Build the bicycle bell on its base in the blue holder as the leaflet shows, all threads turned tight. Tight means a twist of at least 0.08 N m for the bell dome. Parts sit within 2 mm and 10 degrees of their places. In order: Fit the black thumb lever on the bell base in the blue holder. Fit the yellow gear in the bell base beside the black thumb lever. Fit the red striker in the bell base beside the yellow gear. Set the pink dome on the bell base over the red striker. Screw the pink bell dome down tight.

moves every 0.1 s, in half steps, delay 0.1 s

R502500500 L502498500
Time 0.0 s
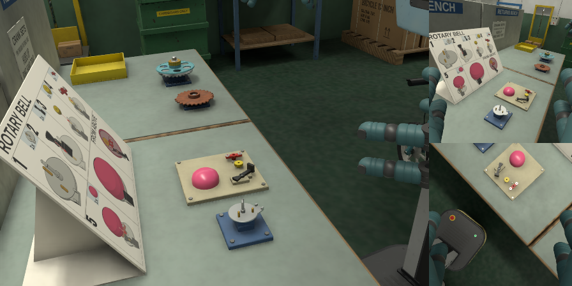C529 R533540464479590462412500548112t519434631i519566631m481566631r481434631e564511556 L547548334430508571571490570112t519566631i519434631m481434631r481566631e640571341

B501496500
B503485500
B505470500
R496502512 L496498512 B507456500
B509446500
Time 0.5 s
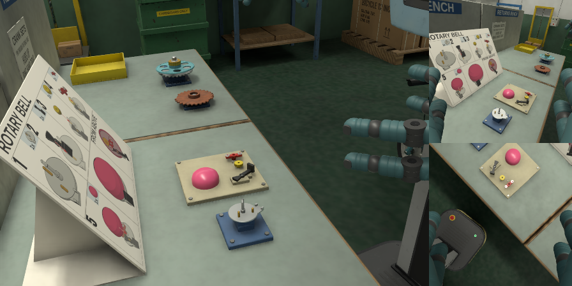C529 R529540469479590463412499548112t519434631i519566631m481566631r481434631e561511561 L544548339430507571571490570112t519566631i519434631m481434631r481566631e637571346

B510441500
B510441501
B510446501
B508456500
B505469500
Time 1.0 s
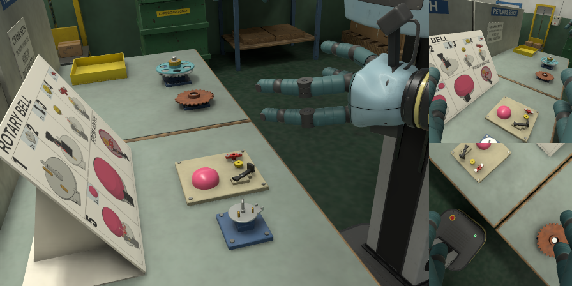C529 R512540496479590462412500548112t519434631i519566631m481566631r481434631e544511585 L526548366430508571570490570112t519566631i519434631m481434631r481566631e621571371

B502484500
hold
hold
hold
hold
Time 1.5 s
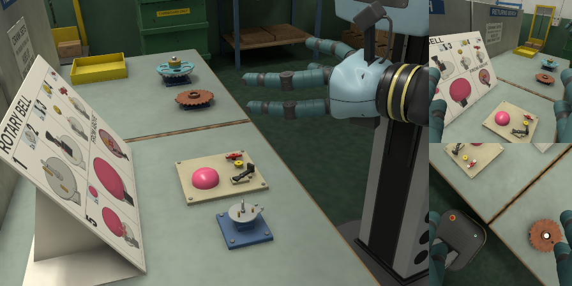C529 R510540500479590462412499547112t519434631i519566631m481566631r481434631e540511592 L524548370430507571571490570112t519566631i519434631m481434631r481566631e616571378

hold
hold
hold
hold
L501504504500498498500t500498500i500503500m500503500r500497500
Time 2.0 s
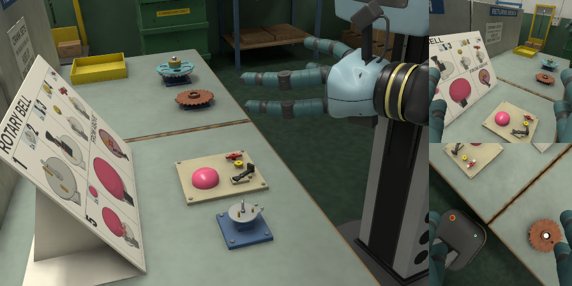C529 R509540500479590462412500548112t519434631i519566631m481566631r481434631e540511592 L524548371430508571571490570112t519566631i519434631m481434631r481566631e616571378

L500512514499494496500t500488500i500512500m500512500r500488500
L497524530497484491500t500488500i500512500m500512500r500488500
L494536546498476486500t500489500i500511500m500511500r500489500
L492550559498462477500t500489500i500511500m500511500r500489500
L490560571497452469500t500489500i500511500m500511500r500489500
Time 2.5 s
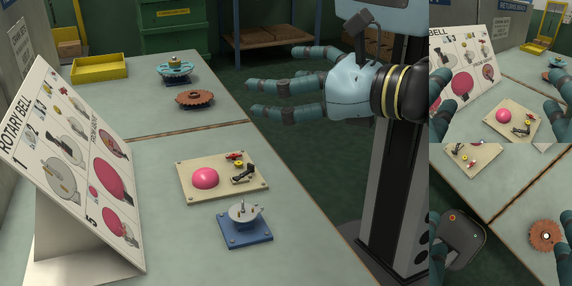C529 R509540500479590462412500548112t519434631i519566631m481566631r481434631e540511592 L522553375425512565563487576090t519553631i519447631m481447631r481553631e620574381

L487564577496444465500t500489500i500511500m500511500r500489500e581522546
L487564579494440462500t500489500i500511500m500511500r500489500e570516542
L487560579494438462500t500489500i500511500m500511500r500489500e548516539
L487556577494436462500t500489500i500511500m500511500r500489500e519522544
L487554577494436462500t500488500i500512500m500512500r500488500e486534557
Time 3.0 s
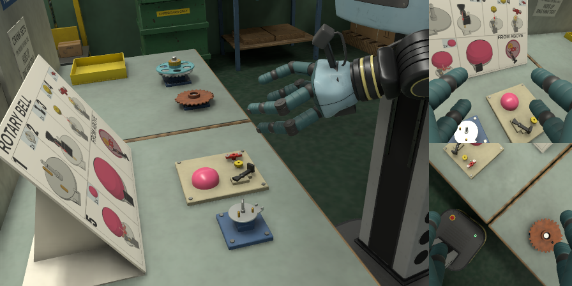C529 R509540500479590462412500548112t519434631i519566631m481566631r481434631e540511592 L519567389412536531525479595057t519536631i519462631m481462631r481538631e634578389

L488550571494438464500t500488500i500512500m500512500r500488500
L491538555495448473500t500494500i500512500m500512500r500488500
L494524537497462481500t500494500i500506500m500506500r500494500e459522536
L496516526498472486500t500498499i500502499m500502499r500498499e473496481
L487502538t500493498i500507498m500507498r500493498e467450395
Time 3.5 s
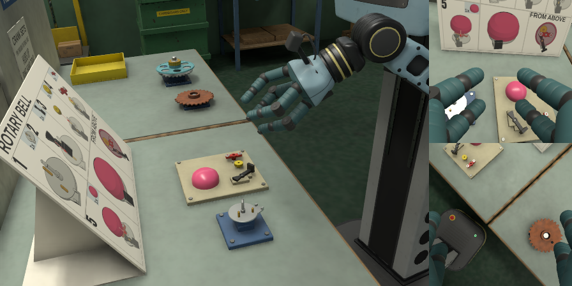C529 R509540501479590462412500548112t519434631i519566631m481566631r481434631e540511592 L516576401416554498485480597030t519523631i519476632m481476632r481524632e629585400

L491506539498486489500t500499500i500503500m500503500r500497500e455368300
L497516532500486488500i500502500m500502500r500498500e437310274
L509530508498480486500e425288309
L513542498499468480500e400322384
L509546510498458473500e379398459
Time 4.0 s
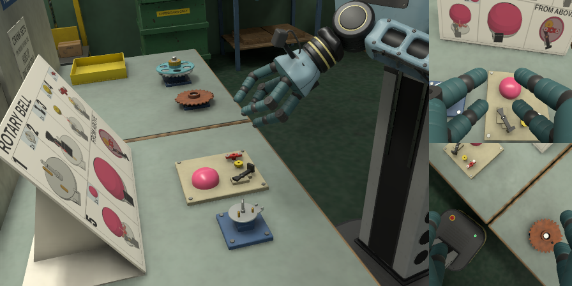C529 R509540500479590462412500548112t519434631i519566631m481566631r481434631e540511592 L515578409420559488474483595025t519521631i519479631m481479631r481521631e618563370

L503550531497450469500e361472519
L497556556496448467500e349518564
L494560568494448466500e352528584
L495560564495456471500e374516582
L500556549496464477500e407506567
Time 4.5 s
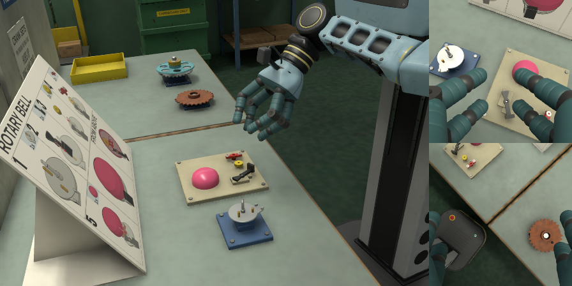C529 R509540500479590462412500548112t519434631i519566631m481566631r481434631e540511592 L515590415442573463441493580025t519521631i519479631m481479631r481521631e593554371

L503546529498478486500e444498541
L504534513499488492500e470496521
Le486496508
L502508498
hold
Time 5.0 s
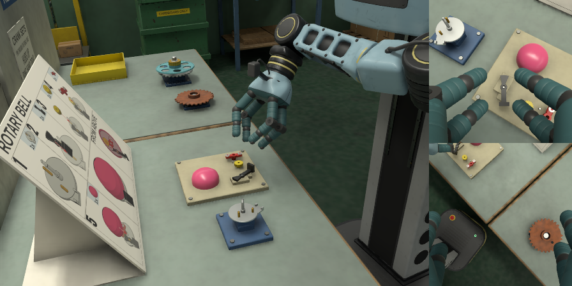C529 R509540500479590462412500548112t519434631i519566631m481566631r481434631e540511592 L515597420454576455430500572025t519521631i519479631m481479631r481521631e580554380

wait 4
L504498499
hold
hold
hold
L502504498t500498500i500502500m500502500r500498500
L500510498t500495498i500507498m500507498r500493498e496492499
L498520500t500497499i500503499m500503499r500497499e492490501
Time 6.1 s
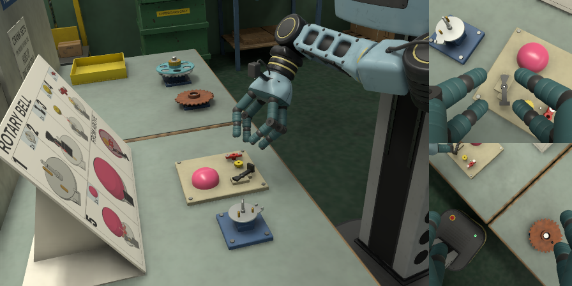C529 R509540500479590462412500548112t519434631i519566631m481566631r481434631e540511592 L515598420454577455431500572025t519521631i519479631m481479631r481521631e580554380

L496526499t500500501i500500501m500500501r500500501e489486502
L496534501t500502501i500498501m500498501r500502501e487486504
L494536499r500502501e483484505
L496538501e481482505
L496538499e481480505
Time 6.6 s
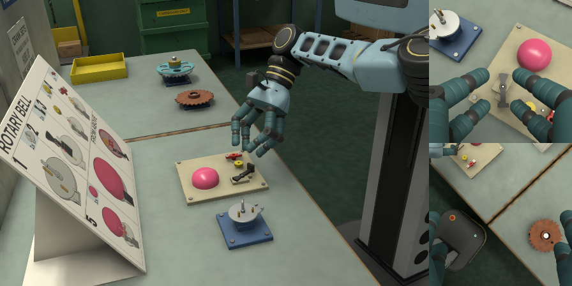C529 R509540500479590462412500548112t519434631i519566631m481566631r481434631e540511592 L514603420454577455431500572021t519519631i519482631m481482631r481518631e578551380

L500538500e485484506
L500536498500498500500e486490508
L502530498e489492506
L502522498e491492505
Le493492503
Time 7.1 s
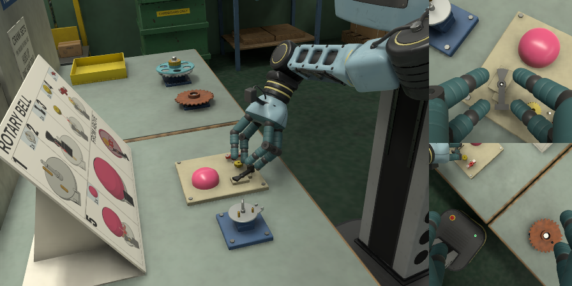C529 R509540500479590462412500548112t519434631i519566631m481566631r481434631e540511592 L513611420454576455430500572022t519519631i519481631m481481631r481519631e575549381

hold
hold
hold
Lm500506500r500494500
Lm500512496r500488496
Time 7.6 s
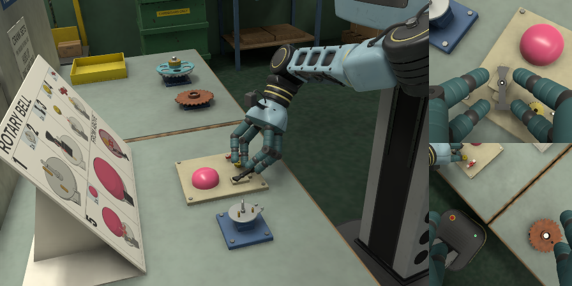C529 R509540500479590462412500548112t519434631i519566631m481566631r481434631e540511592 L513612420454577455430500571022t519519631i519481631m481481631r481519631e574548382

hold
Lm500512496r500488496
Lm500511495r500489495
hold
Lm500511495
hold
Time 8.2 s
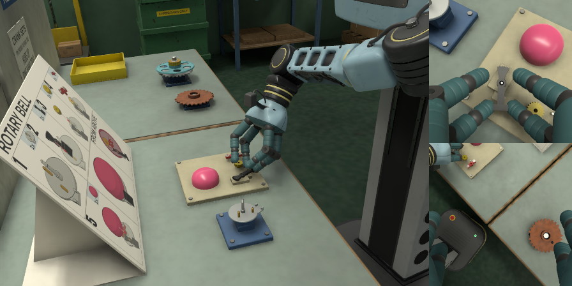C529 R509540500479590462412500548112t519434631i519566631m481566631r481434631e540511592 L513612420454577455430500571022t519519631i519481631m481486630r481514630e574548382

hold
L502488498
L502474498e493476493
L504454490e492458485
L503440480e498450477
L504440462
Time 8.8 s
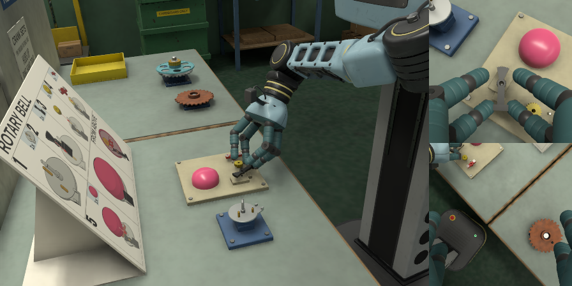C529 R509540500479590462412500548112t519434631i519566631m481566631r481434631e540511592 L513609420454577455430500571022t519519631i519481631m481487630r481514630e573545381

L505446444500502500500
L508460418
L510470394
L511476376
L510478370
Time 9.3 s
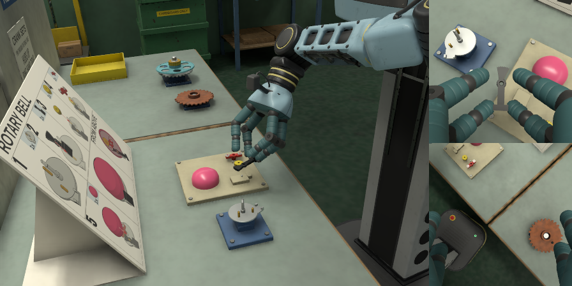C529 R509540500479590462412500548112t519434631i519566631m481566631r481434631e540511592 L514600408454577456431500572022t519519631i519481631m481487630r481514630e580537371

L510484382
L508490404
L507504436
L504516464498502500500
L503516484
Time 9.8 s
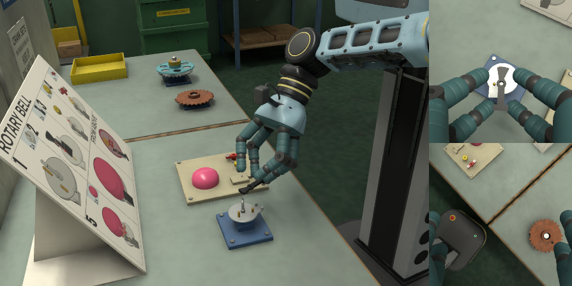C529 R509540500479590462412500548112t519434631i519566631m481566631r481434631e540511592 L515597387454577456431500572022t519519631i519481631m481487630r481514630e595532362

L503510494
L502502498500500502500
hold
L502500500
hold
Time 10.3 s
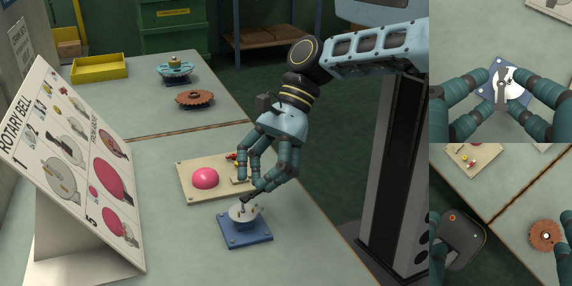C529 R509540500479590462412500548112t519434631i519566631m481566631r481434631e540511592 L515599384453576456431500573022t519519631i519481631m481487630r481514630e596532362

L502502500500498500500
L504506501500494502500
L506508501500492502500
L506510501
L504512501
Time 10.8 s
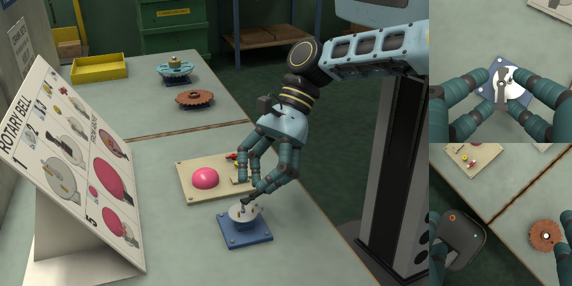C529 R509540500479590462412500548112t519434631i519566631m481566631r481434631e540511592 L516600385454576454429500571022t519519631i519481631m481487630r481514630e596533362

L504512501500498500500
L502512500
L502512500
L502512500
L502512500
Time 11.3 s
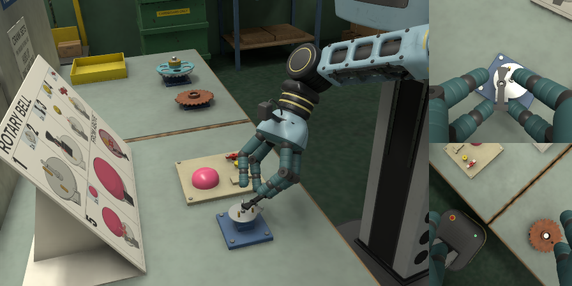C529 R509540500479590462412500548112t519434631i519566631m481566631r481434631e540511592 L516603385454576454428500570022t519519631i519481631m481487630r481514630e595534363

L502512500
L502512500
L502512500
L502512500
L502512500
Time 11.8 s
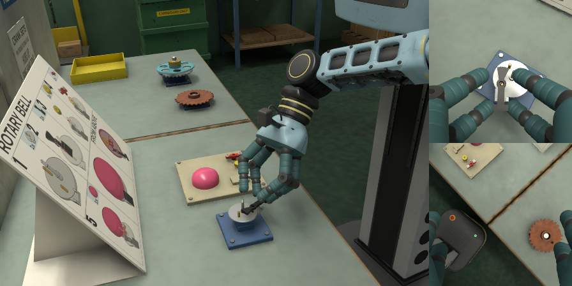C529 R509540500479590462412500548112t519434631i519566631m481566631r481434631e540511592 L516605385454576454428500570022t519519631i519481631m481487630r481514630e594536363

L502512500
L502510498
hold
hold
hold
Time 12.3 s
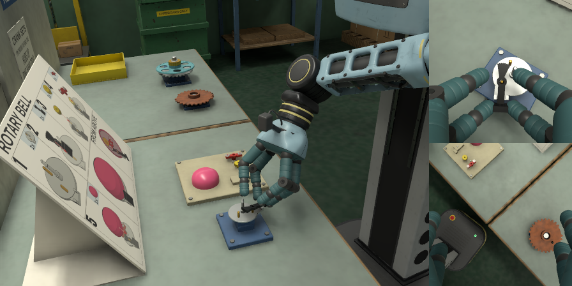C529 R509540500479590462412500548112t519434631i519566631m481566631r481434631e540511592 L516607385454576454428500570022t519519631i519481631m481487630r481514630e594537363

hold
L500496498
L500490498
L500486500
L500486500
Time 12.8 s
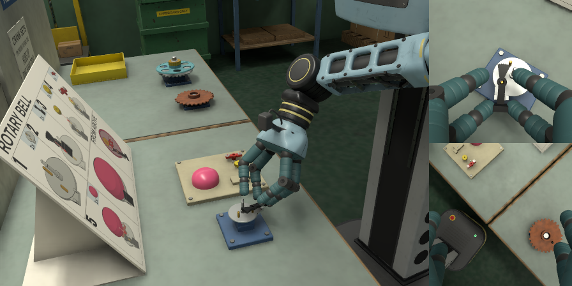C529 R509540500479590462412500548112t519434631i519566631m481566631r481434631e540511592 L516607385454576454428500570022t519519631i519481631m481487630r481514630e594536363

L502490500
hold
hold
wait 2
L502498498
L500494498504502501500
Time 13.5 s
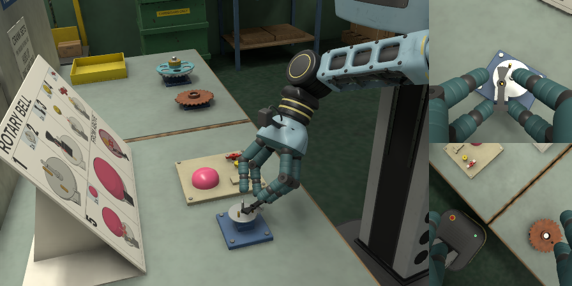C529 R509540500479590462412500548112t519434631i519566631m481566631r481434631e540511592 L516605385454576454428500570022t519519631i519481631m481487630r481514630e594536363

L500492498506502501500
L502492498506502499500e507486493
L502496498
L502502498
L502506498502500500500
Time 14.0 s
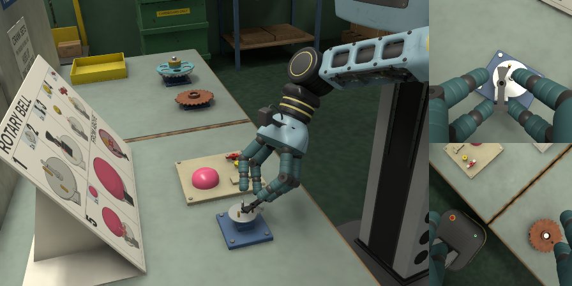C529 R509540500479590462412500548112t519434631i519566631m481566631r481434631e540511592 L516604384454577456429498571022t519519631i519481631m481487630r481514630e596534362

L502512500
L502512500
L502514500
L502510500
hold
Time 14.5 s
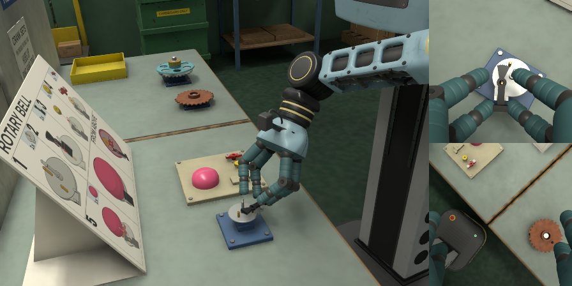C529 R509540500479590462412500548112t519434631i519566631m481566631r481434631e540511592 L516606384454578457429497570022t519519631i519481631m481487630r481514630e595535362

hold
hold
hold
L502496498
L502490498
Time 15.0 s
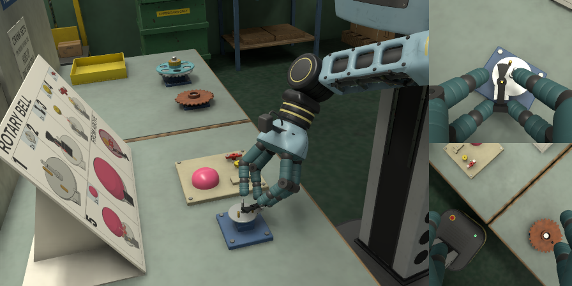C529 R509540500479590462412500548112t519434631i519566631m481566631r481434631e540511592 L516607384454578457429497571022t519519631i519481631m481487630r481514630e595535363

L500486498
L500486498
L502488500
hold
hold
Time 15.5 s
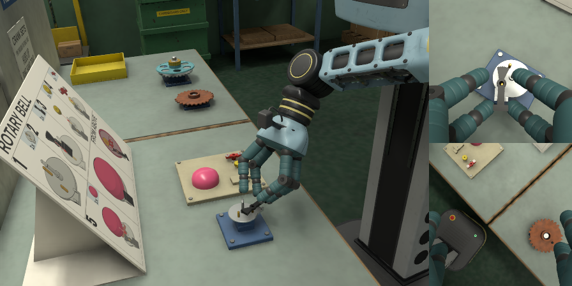C529 R509540500479590462412500548112t519434631i519566631m481566631r481434631e540511592 L516605384454578457429497571022t519519631i519481631m481487630r481514630e596534362

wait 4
L502498500
L502496500
hold
L502500500
L502506500
L502510500
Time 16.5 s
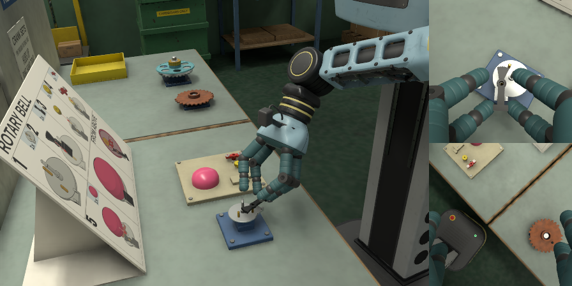C529 R509540500479590462412500548112t519434631i519566631m481566631r481434631e540511592 L516604384454578457429497570022t519519631i519481631m481487630r481514630e596534362

L502512500
L502512500
L502512500
hold
hold
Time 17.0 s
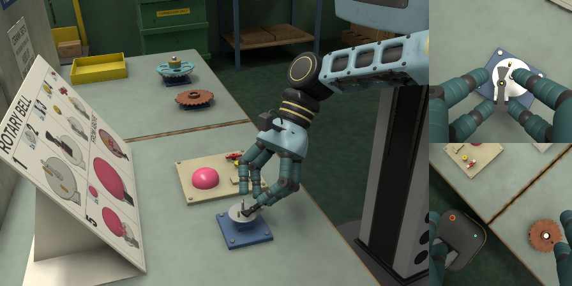C529 R509540500479590462412500548112t519434631i519566631m481566631r481434631e540511592 L516607384454578457429497570022t519519631i519481631m481487630r481514630e595535362

hold
L502500500
hold
hold
Lm500505498r500494498
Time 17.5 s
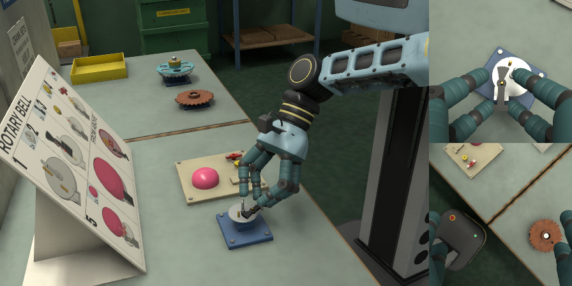C529 R509540500479590462412500548112t519434631i519566631m481566631r481434631e540511592 L516607384454578457429497570022t519519631i519481631m481487630r481514630e595536363

Lm500501500r500501500
Lt500502500i500498500m500498500r500502500
Lt500505500i500495500m500496500r500504500
Lt500504500i500496500m500496500r500503500
Lm500496500r500504500
Lm500495501r500504501
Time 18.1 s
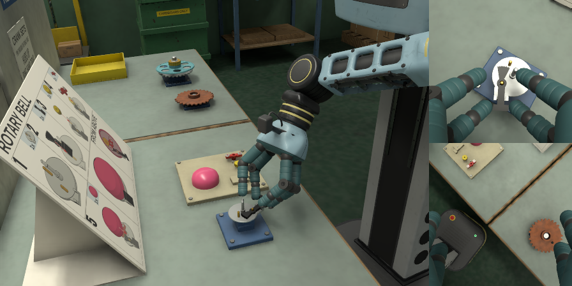C529 R509540500479590462412500548112t519434631i519566631m481566631r481434631e540511592 L516607384454578457429497571029t519523631i519478631m481483630r481517630e595536363

Li500499500m500495501r500504501
L502494500r500504501
L502484500
L502468502500506500500
L500450510498512500500m500499500
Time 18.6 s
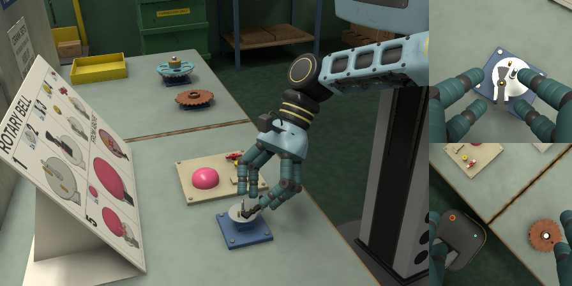C529 R509540500479590462412500548112t519434631i519566631m481566631r481434631e540511592 L516607384454578457429497570031t519524631i519477631m481478631r481522631e595535362

L496444522498524500500
L492450537498534498500
L489466555501546496500
L484484570499558496500
L484496581499566494500e492486501
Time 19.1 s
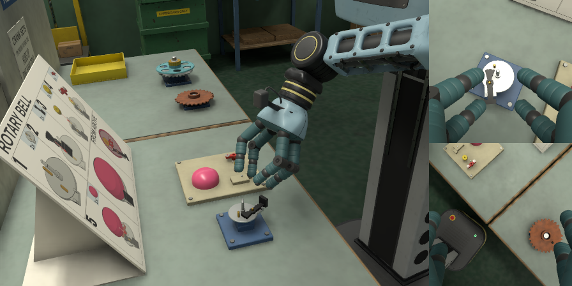C529 R509540500479590462412500548112t519434631i519566631m481566631r481434631e540511592 L515598390449578464442499581031t519524631i519477631m481477631r481523631e597531361

L482504584499572496500e490484500
L484508582501574494500
L484510582501576494500
L486510581501576494500
L484508582501576494500
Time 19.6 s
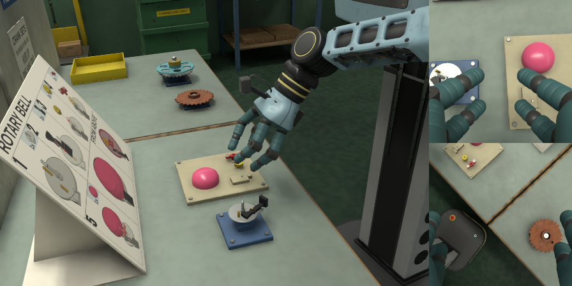C529 R509540500479590462412500548112t519434631i519566631m481566631r481434631e540511592 L511599406441580491486501599031t519524631i519477631m481477631r481523631e595529361

L486508585501576494500
L485508589501576494500
L486516585501570496500e444482529
L487528575501562496500
L491536555500546498500
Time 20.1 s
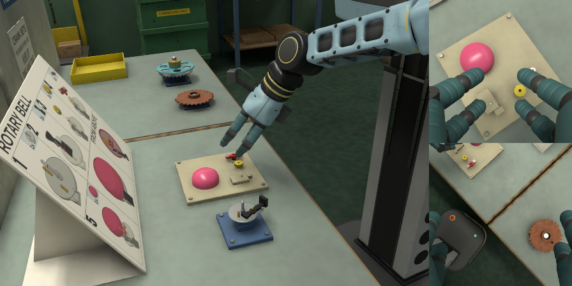C529 R509540500479590462412500548112t519434631i519566631m481566631r481434631e540511592 L507601424448583520537501593031t519524631i519477631m481477631r481523631e588526365

L496538534500530498500
L501530516
L503518507
hold
hold
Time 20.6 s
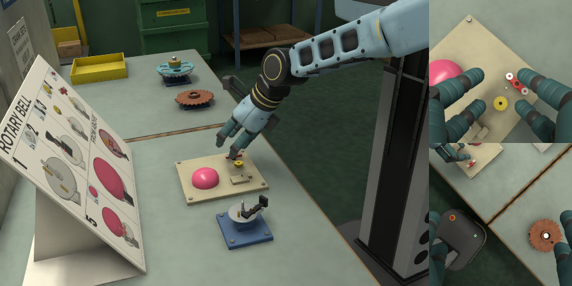C529 R509540500479590462412500548112t519434631i519566631m481566631r481434631e540511592 L506607432455584531556500583031t519524631i519477631m481477631r481523631e581527369

hold
hold
L502506500
L502514500
L500526500
L500534500
